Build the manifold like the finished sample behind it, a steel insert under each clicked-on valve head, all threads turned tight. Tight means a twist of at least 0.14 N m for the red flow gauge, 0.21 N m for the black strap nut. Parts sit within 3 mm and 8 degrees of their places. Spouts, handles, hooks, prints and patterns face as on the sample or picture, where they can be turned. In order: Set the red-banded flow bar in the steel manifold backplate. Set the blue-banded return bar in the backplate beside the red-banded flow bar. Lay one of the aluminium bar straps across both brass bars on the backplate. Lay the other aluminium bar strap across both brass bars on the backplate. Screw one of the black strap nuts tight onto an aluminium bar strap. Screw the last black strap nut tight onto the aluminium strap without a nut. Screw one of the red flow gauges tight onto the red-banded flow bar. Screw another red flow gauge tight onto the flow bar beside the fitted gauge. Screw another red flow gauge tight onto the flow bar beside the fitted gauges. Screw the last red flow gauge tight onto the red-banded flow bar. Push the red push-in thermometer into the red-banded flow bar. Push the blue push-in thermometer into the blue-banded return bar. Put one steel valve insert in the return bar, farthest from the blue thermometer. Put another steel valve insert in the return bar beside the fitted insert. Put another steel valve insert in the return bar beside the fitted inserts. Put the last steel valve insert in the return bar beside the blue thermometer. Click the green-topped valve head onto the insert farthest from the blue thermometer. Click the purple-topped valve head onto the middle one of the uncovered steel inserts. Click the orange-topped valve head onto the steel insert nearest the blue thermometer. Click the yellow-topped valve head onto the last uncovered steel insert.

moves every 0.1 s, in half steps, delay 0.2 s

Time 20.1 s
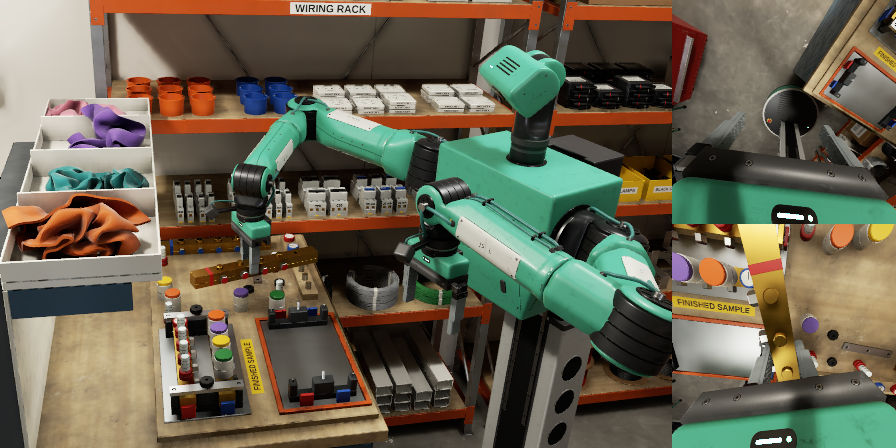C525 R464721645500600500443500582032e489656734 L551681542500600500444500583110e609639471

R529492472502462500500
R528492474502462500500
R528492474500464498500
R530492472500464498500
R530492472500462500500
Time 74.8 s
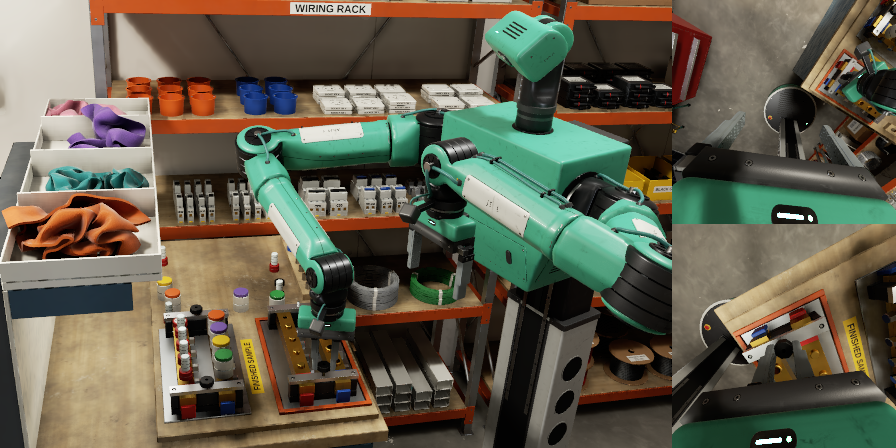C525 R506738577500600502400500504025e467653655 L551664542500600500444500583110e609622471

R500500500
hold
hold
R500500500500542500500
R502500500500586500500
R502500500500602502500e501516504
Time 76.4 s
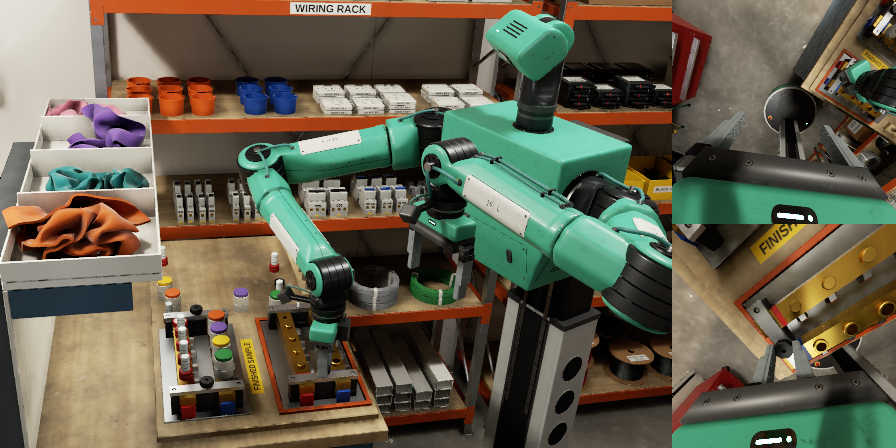C525 R507739577501600501530499595025e468664659 L551664542500600501444500583110e609622471

R499500504502524500500
hold
hold
R499500504502498500510
R499500504502498500509
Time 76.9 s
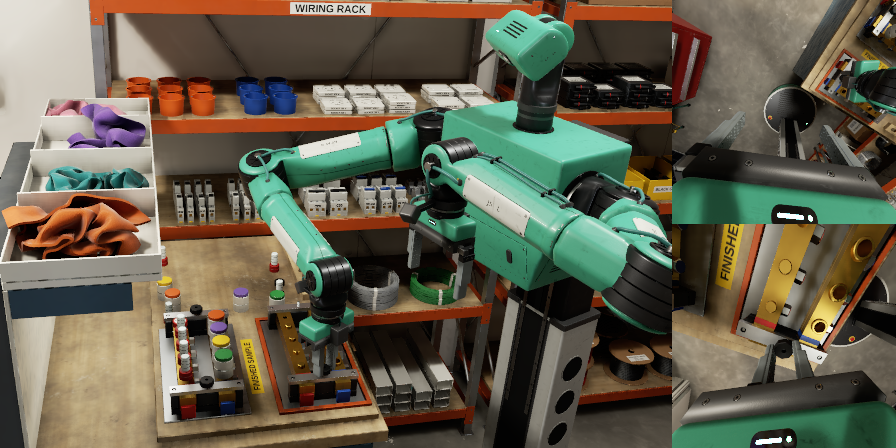C525 R507739577501600501570499571025e469667660 L551664542500600501444500583110e609622471

hold
hold
R502498500500492500500
R502498500500456500500e497484491
R502498502500418500500
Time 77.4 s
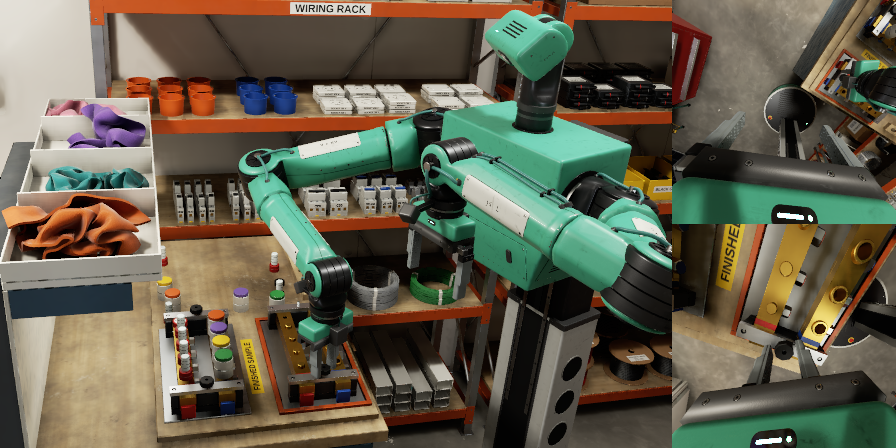C525 R506740577501600502569498572034e469667659 L551664542500600500444500583110e609622471

R502498502500398500500
R502498502500394498500
R502498502498394498500e495472493
R502498502498396500500
R502498500498394500500
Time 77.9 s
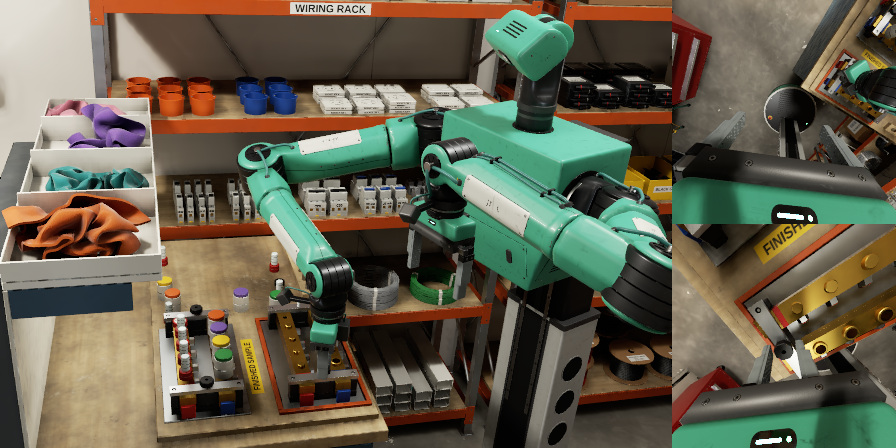C525 R506740577501600502496498600034e468661657 L551664542500600500444500583110e609622471

R502498500500392500500
R500498502500394500500
R502498502500394498500e500482490
R502498502500394498500
R500498502498394500500
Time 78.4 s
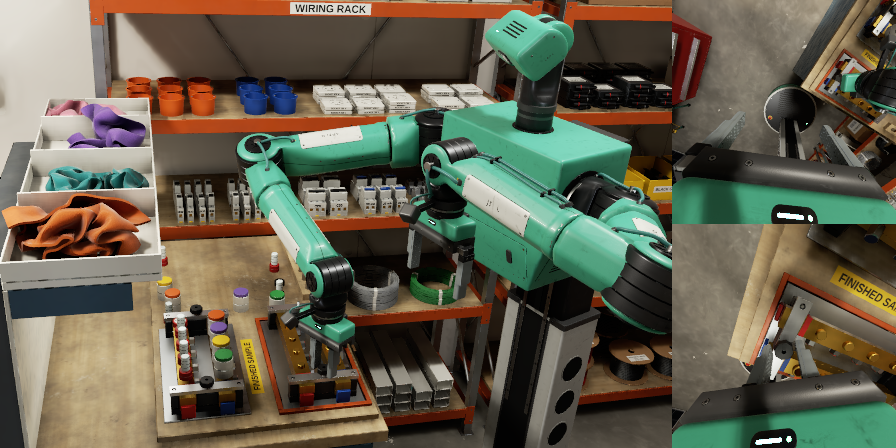C525 R506740577500600502415499553034e467656655 L551664542500600500444500583110e609621471

R502500502498394500500e499482492
R502498502500394498500
R502496500500394498500
R502498500500394498500e499480492
R502498502498394500500
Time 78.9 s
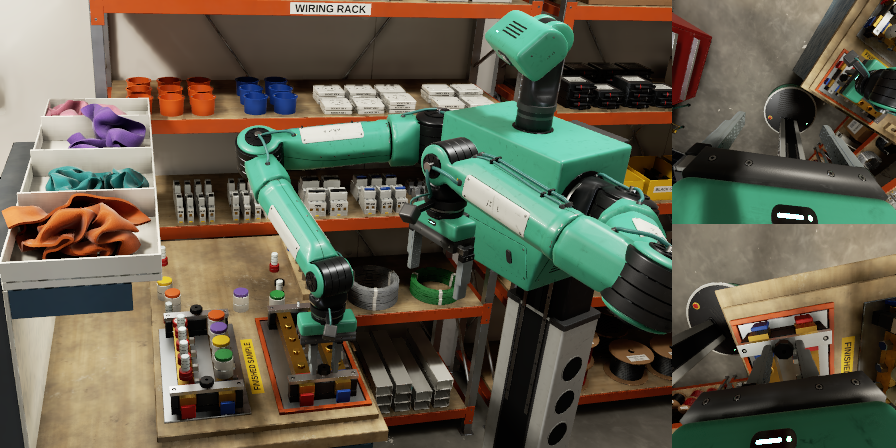C525 R507740577501600502409501458034e467651653 L551664542500600500444500583110e609622471

R500498502498394500500
R500498502500394500500
R502498502500396500500
R502500502500394498500e501486490
R502498502500394498500
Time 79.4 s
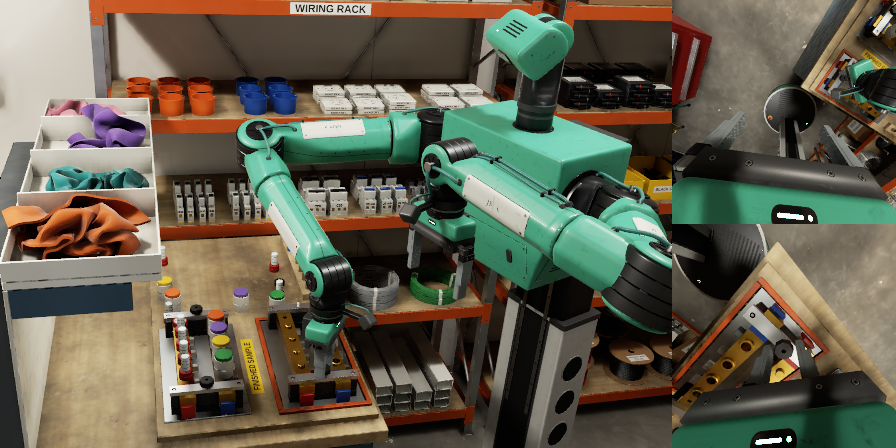C525 R506739577500600502484502401034e467647652 L551664542500600500444500583110e609621471

R502498502500394500500
R502498502500394500500
R502498500500394498500e501484490 Le498502502
R502498500500396498500
R502498502500396500500
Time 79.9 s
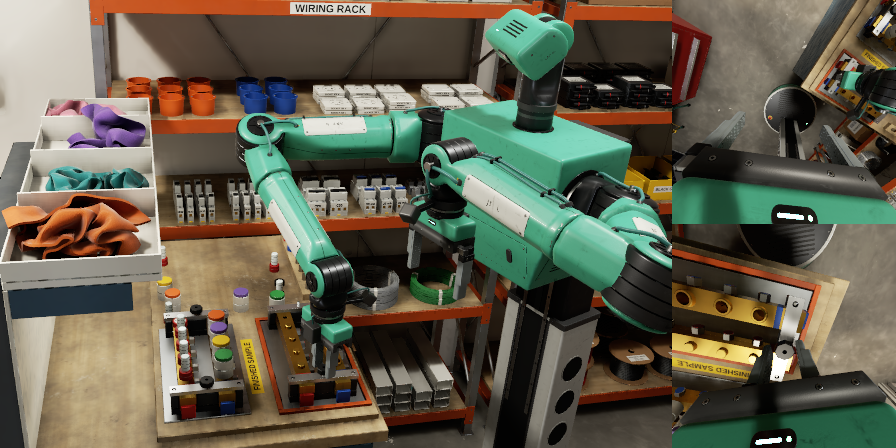C525 R507739577500600502573501432034e468642649 L551664542500600500444500583110e609621471

R502498502498402500500
R500498502500438498500
R500498502500476500500
hold
R502498502500500500466
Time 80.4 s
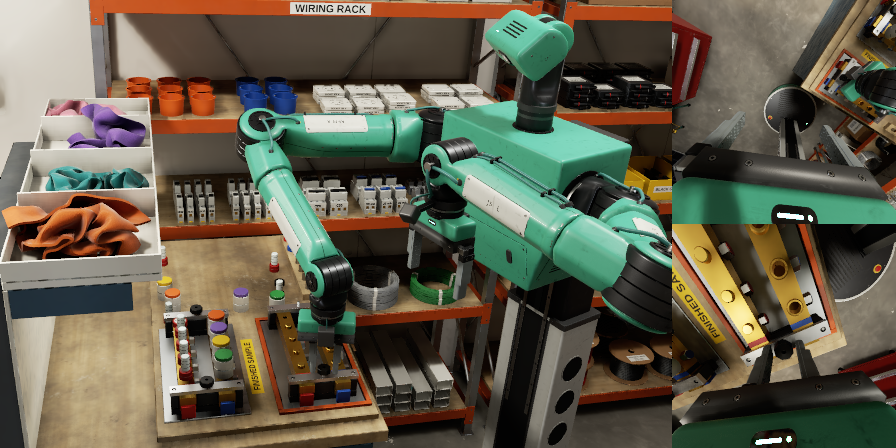C525 R506739577501600502600499501034e468640648 L551664542500600500444500583110e609621471

hold
hold
hold
R502498502500508500500
R502500502500544500500e500504500
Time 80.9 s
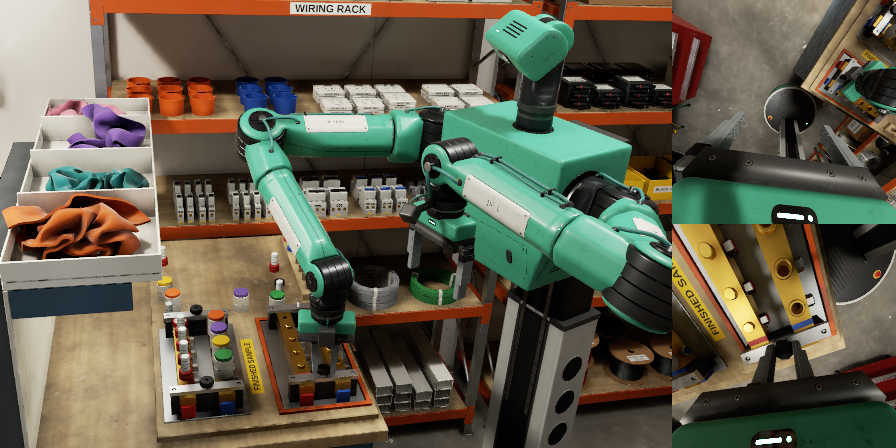C525 R507739577501600502600499502025e468640648 L551664542500600500444500583110e609621471

R502500502500584500500
R500500502500602502500
R500500502500606502500e500512502
R500500502502606502500
R500500502502604502500
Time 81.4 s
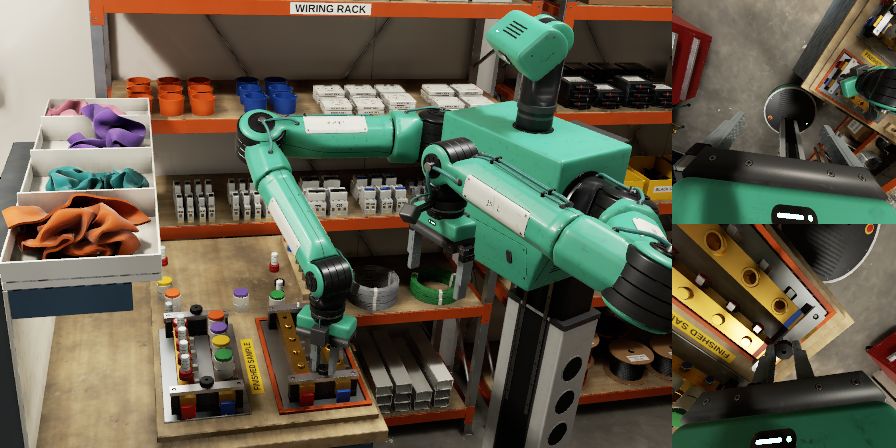C525 R507739577501600502588500453025e468642649 L551664542500600501444500583110e609621471

R500500502502606502500
R500500502502608502500e500512502
R500500502502604502500
R500500502502606502500
R500500502504608503500
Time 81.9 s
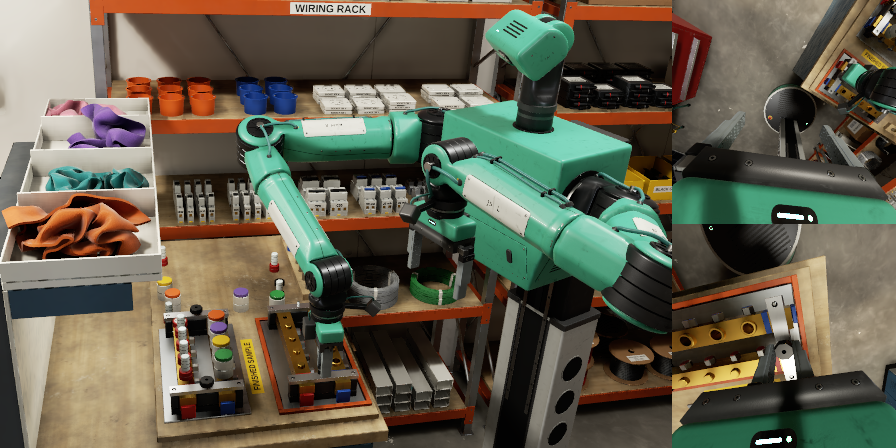C525 R507739577501600501501501400025e467646652 L551664542500600500444500583110e609621471

R500500502504608503500e500516502
R500500502502606502500
R500500502502606500500e499512506
R499500504502606500500
R499500504502606502500
